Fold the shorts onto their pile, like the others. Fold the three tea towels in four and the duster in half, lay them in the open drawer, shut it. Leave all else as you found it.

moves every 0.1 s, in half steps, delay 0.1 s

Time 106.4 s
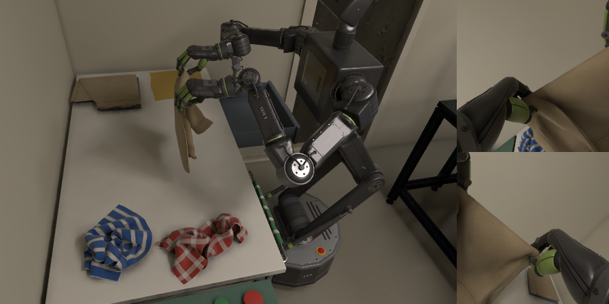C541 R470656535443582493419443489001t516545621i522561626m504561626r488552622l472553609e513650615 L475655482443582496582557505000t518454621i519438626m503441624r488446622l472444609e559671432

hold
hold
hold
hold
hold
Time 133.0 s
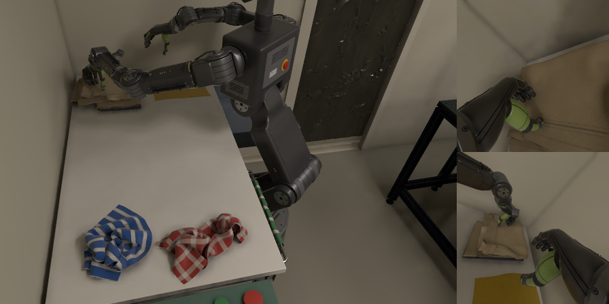C541 R429678627475597506406474523069t515505625i521589625m504589626r487589622l472591609e518652672 L364720610500600500569500427049t515485624i521421625m504420625r488420622l473418609e427668532

hold
L504500501
hold
L504500501
hold
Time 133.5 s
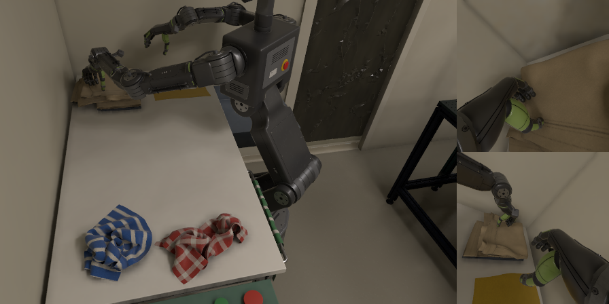C541 R429678627475597506406474523069t515505625i521589625m504589626r487589622l472591609e518652672 L364720610500600500569500427049t515485624i521421625m504420625r488420622l473418609e427668532

L504500501
hold
L502500498
hold
L504500501
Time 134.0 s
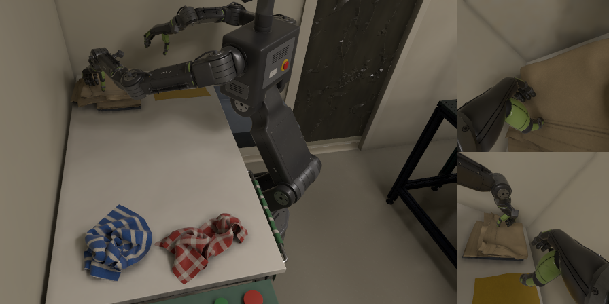C541 R429678627475597506406474523069t515505625i521589625m504589626r487589622l472591609e518652672 L364721610500600500569500427049t515485624i521421625m504420625r488420622l473418609e427668532

L504498501
hold
hold
L507496497
L511498494
L515500492
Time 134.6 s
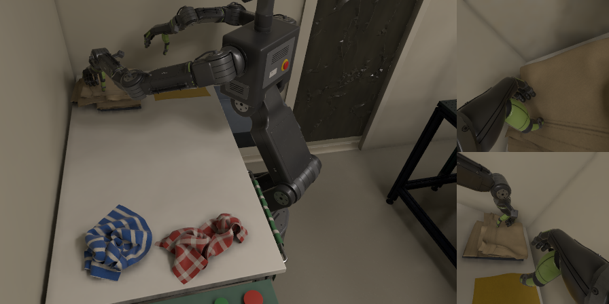C541 R429678627475597506406474523069t515505625i521589625m504589626r487589622l472591609e518652672 L365721610500600500569500427049t515485624i521421625m504420625r488420622l473418609e427668532

L516500490
L516500490
L515500492
L516500490
L516500490
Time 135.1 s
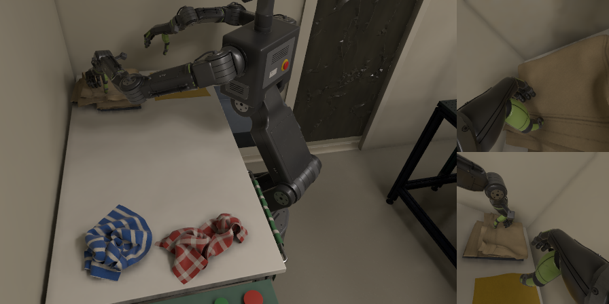C541 R429678627475597506406474523069t515505625i521589625m504589626r487589622l472591609e518652672 L368722608500600501569500427049t515485624i521421625m504420625r488420622l473418609e428670527

L516500490
L516500490
L518500490t500502500
L516498490
L516498490t500503500
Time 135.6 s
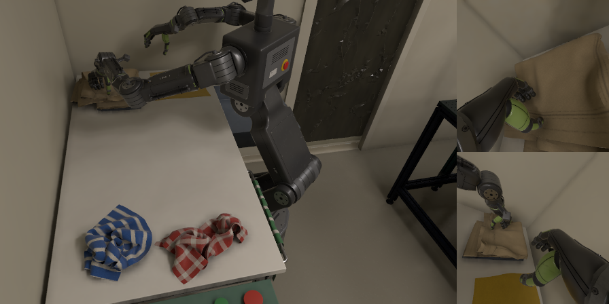C541 R429678627475597506406474523069t515505625i521589625m504589626r487589622l472591609e518652672 L372723605500600500569500427048t515484624i521421625m504420625r488420622l473418609e428671522

L515500492
L513500494t500503500
Lt500503500
hold
Lt500504500
hold
L504488501i500499500
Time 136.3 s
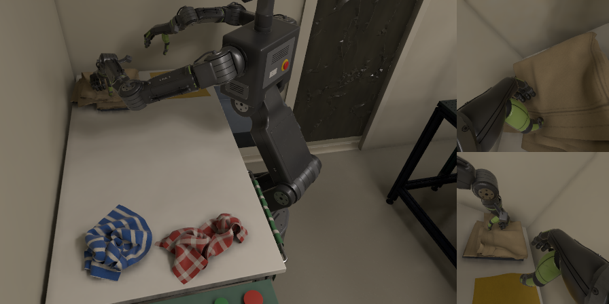C541 R429678627475597506406474523069t515505625i521589625m504589626r487589622l472591609e518652672 L374723603500600500569500427049t515485624i521421625m504420625r488420622l473418609e428671519

L504468499i500499501
L504446499
L502428500500498502500t500500501
L505422497501496504500t500499500m500499500r500499500l500499500
L508428489505492505500i500500499
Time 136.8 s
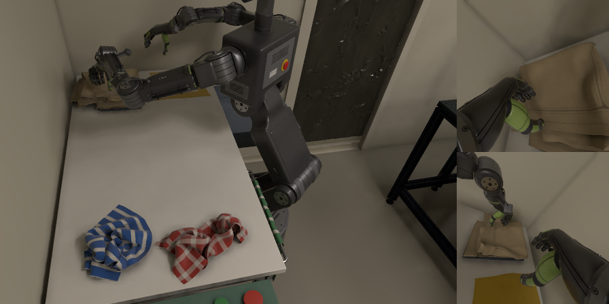C541 R429678627475597506406474523069t515505625i521589625m504589626r487589622l472591609e518652672 L374713603500600500569500428053t515488624i521420626m504420625r488420622l473418609e427668518

L513432480505490507500i500499499m500498500r500498500l500499500
L519434470505490507500l500499500
L524436459507490507500t500501500i500498500m500498500r500498500l500498500e504476448
L530440448507490507500
L535444438505490507500t500502500i500498500r500498500
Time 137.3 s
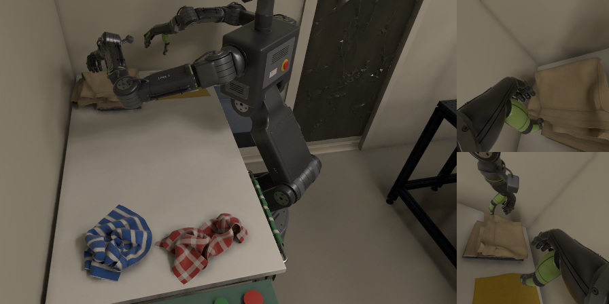C541 R429678627475597506406474523069t515505625i521589625m504589626r487589622l472591609e518652672 L377695597493600505575509434053t515487624i521419625m504419625r488418622l472416609e427662507

L539450429505490507500m500499500r500499500
L542454421505490507500t500502500i500498500m500498500r500498500l500499500
L547458414505490507500r500499500
L546466418505492505500t500502500r500499500l500498500
L538476433504494503500i500499500l500499500
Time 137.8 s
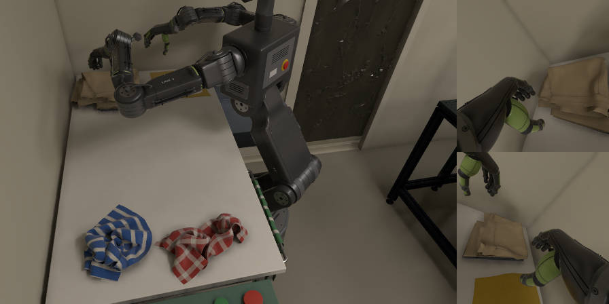C541 R429678627475597506406474523069t515505625i521589625m504589626r487589622l472591609e518652673 L387681576485598510580518443058t515489624i521417625m504416625r488416622l472414609e435655485

L525486457502496502500
hold
L502498498
hold
hold
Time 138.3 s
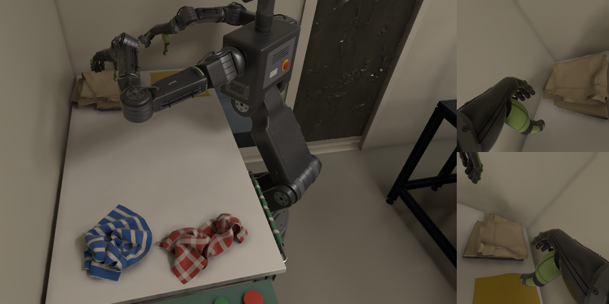C541 R429678627475597506406474523069t515505625i521589625m504589626r487589622l472591609e518652673 L392678566482598511581521446060t515491624i521416625m504416625r488416622l472413609e441650474

L503510508498506498500t500499500i500501500l500501500
L501526518497512495500r500501500l500502500
L498546530493520495500t500494500i500503500m500501500
L496560538493526493500t500498500m500502500r500502500l500502500
L496568538493528491500t500493500i500504500
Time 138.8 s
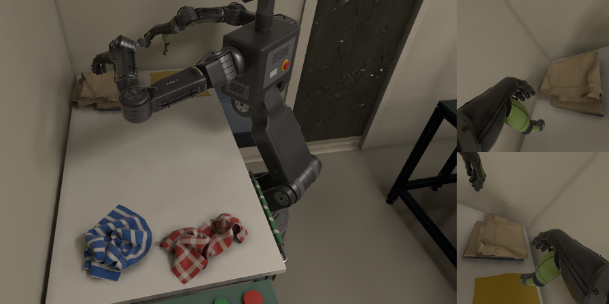C541 R429678627475597506406474523069t515505625i521589625m504589626r487589622l472591609e518652673 L392684570486599510577517438058t515489624i521417625m504416625r488416622l472415609e439652477

L497566534493528493500t500499500i500502500m500503500r500502500l500502500
L499568532491528493500t500495500i500503500m500501500r500502500e483522534
L497568532491526493500t500501500i500500501r500502500
L495568532491524493500i500500501m500501500
L498568528491520495500i499500500m500502500r500501500l500501500
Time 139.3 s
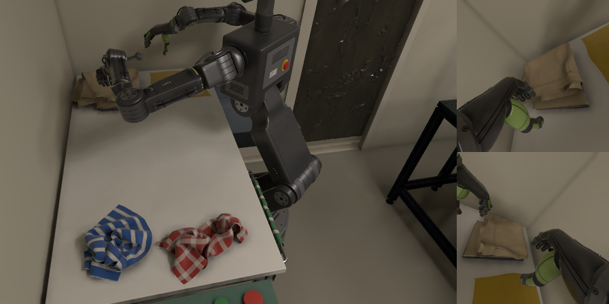C541 R429678627475597506406474523069t515505625i521589625m504589626r487589622l472591609e518652673 L391704579497600504559506419049t515484624i521421625m504419625r488419622l473417609e435660486

L499556520492516497500i500501499r500501500
L500540514494510497500
L503520508
L504504503500502500500
hold
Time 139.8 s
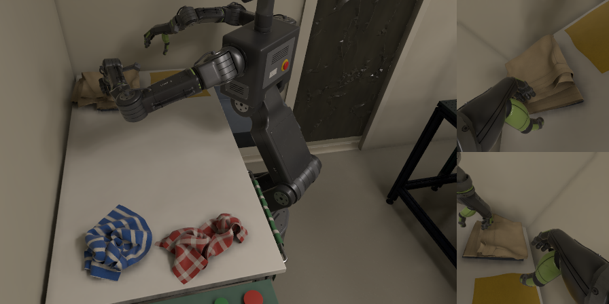C541 R429678627475597506406474523069t515505625i521589625m504589626r487589622l472591609e518652673 L390718584501600498548498412050t515486624i521421625m504420625r488420622l473418609e432665494

hold
L500506500
L500518500
L502524500
L502520500500498502500
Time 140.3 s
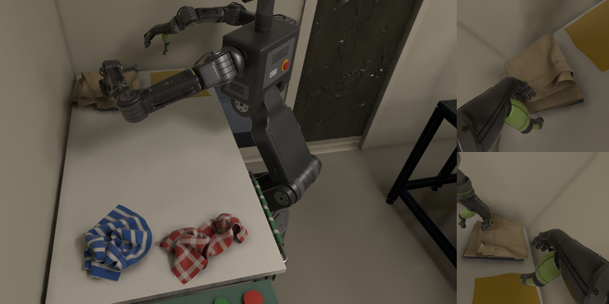C541 R429678627475597506406474523069t515505625i521589625m504589626r487589622l472591609e518652673 L390720584501600499547498412050t515486624i521421625m504420625r488420622l473418609e432666495

L502510500
L504502501
hold
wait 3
L502498500
L502500500
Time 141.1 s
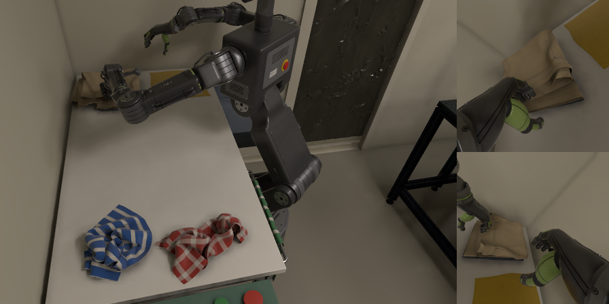C541 R429678627475597506406474523069t515505625i521589625m504589626r487589622l472591609e518652673 L390723584501600499548498412050t515486624i521421625m504421625r488420622l473418609e433668495

hold
L504500501
hold
hold
L502498500
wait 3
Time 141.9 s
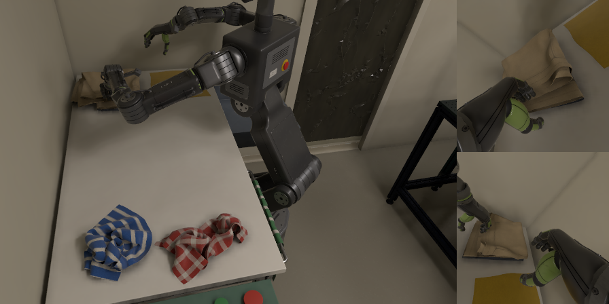C541 R429678627475597506406474523069t515505625i521589625m504589626r487589622l472591609e518652673 L390724584501600499548498412050t515486624i521421625m504421625r488420622l473418609e433668495

hold
L502500500
hold
L504500501
hold
L502500498
Li500499501
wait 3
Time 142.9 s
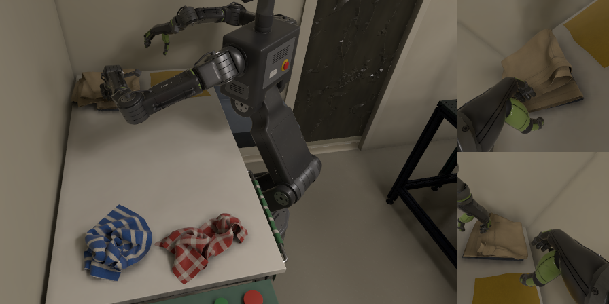C541 R429678627475597506406474523069t515505625i521589625m504589626r487589622l472591609e518652673 L390724584500600499548499412050t515486624i521421626m504421625r488420622l473418609e433668495

L500500498
L495500493
L492500489498500500500
R502498500 L490500486
L488500486
L488500486i499500499
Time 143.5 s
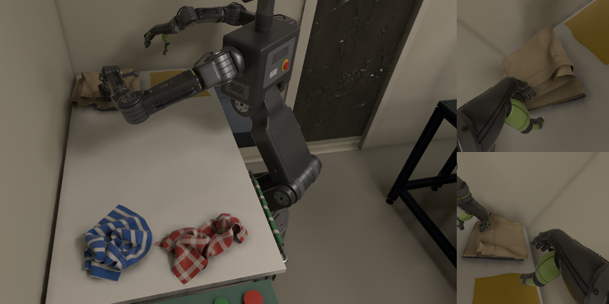C541 R429678627475597506406474523069t515505625i521589625m504589626r487589622l472591609e518652672 L388724583501600499548498412050t515486624i521420626m504421625r488420622l473418609e433668494

L490498484
L492498487
L492498489
L490498488
L490498488
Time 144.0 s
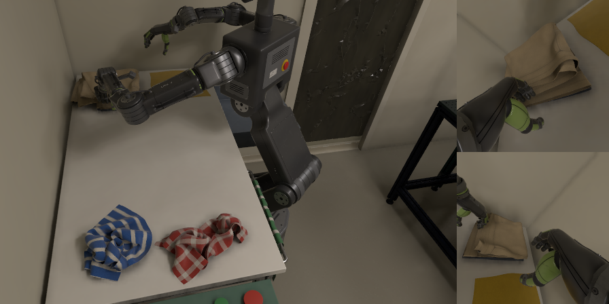C541 R429678627475597506406474523069t515505625i521589625m504589626r487589622l472591609e518652672 L384725579501600498548498412050t515486624i521420625m504421625r488420622l473418609e433667493

L492498489
L495498491
hold
hold
L502496500
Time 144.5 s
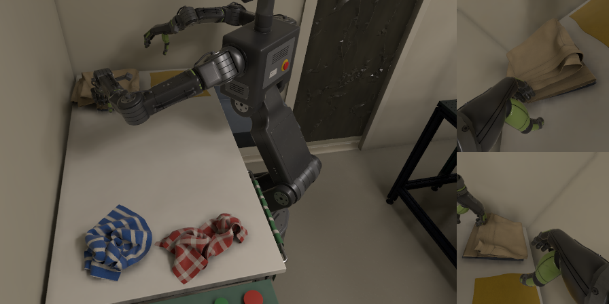C541 R429678627475597506406474523069t515505625i521589625m504589626r487589622l472591609e518652672 L382725576501600498548498412050t515486624i521420625m504421625r488420622l473418609e434667492

hold
L502488500
L502474500
L502462500
L504462503500498500500
L498470514500494500500
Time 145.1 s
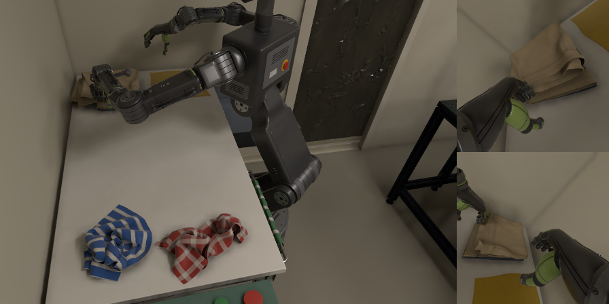C541 R429678627475597506406474523069t515505625i521589625m504589626r487589622l472591609e518652673 L382719576501600498549498413050t515486624i521420625m504421625r488420622l473418609e433665492

L490480527502492500500
L483490544502490500500
L475494557500488502500
L472494567500488502500
L469492570502490502500
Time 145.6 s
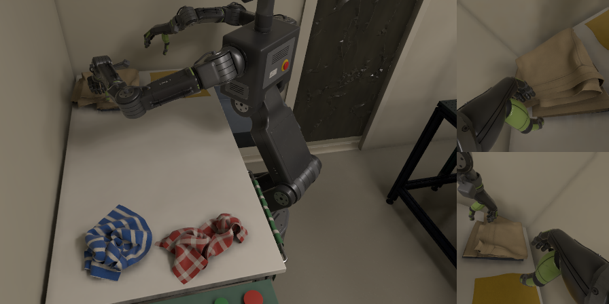C541 R429678627475597506406474523069t515505625i521589625m504589626r487589622l472591609e518652673 L377716587501600499556499417050t515486624i521420625m504421625r488420622l473418609e430666501

L470494566502490502500
L473494561502488502500
L476502551502488502500
L481514536500492502500
L486522524500494500500
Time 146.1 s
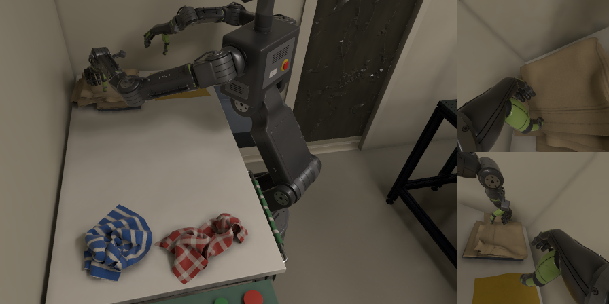C541 R429678627475597506406474523069t515505625i521589625m504589626r487589622l472591609e518652672 L369717604500600500564500423050t515486624i521420625m504421625r488420622l473418609e427668521

L494528515e502504529
L499524508
L500510502
hold
hold
